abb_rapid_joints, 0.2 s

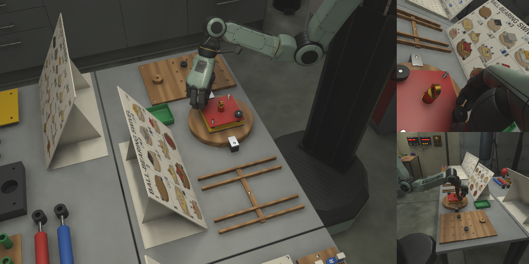R joints 49 15 98 33 -93 -56, 504 -302 73, 0 0 -100, 97 26 1, 33, tips 18 30 149, 30 82 150, 8 82 150, -13 49 79. Torso joints 710. Base. Camera 1275 382 1071, -49 -45 -75, -67 75 -2
MoveAbsJ [48.8,14.5,97.6,33.0,-92.9,-56.1], vmax, fine, tool0;
g_MoveTo 33.2;
Set_thumb [18.5,29.6,148.9];
Set_index [30.5,81.7,149.5];
Set_middle [8.2,82.1,150.0];
Set_ring [-13.3,48.5,79.3];
Set_torso [710.3];
Set_base [0.0,0.0,0.0];

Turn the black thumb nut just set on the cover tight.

MoveAbsJ [48.8,14.5,97.5,33.0,-92.9,-56.2], vmax, fine, tool0;
g_MoveTo 32.8;
Set_thumb [19.1,30.5,148.9];
Set_index [30.5,82.0,149.6];
Set_middle [8.2,82.0,150.1];
Set_ring [-13.3,48.7,78.8];
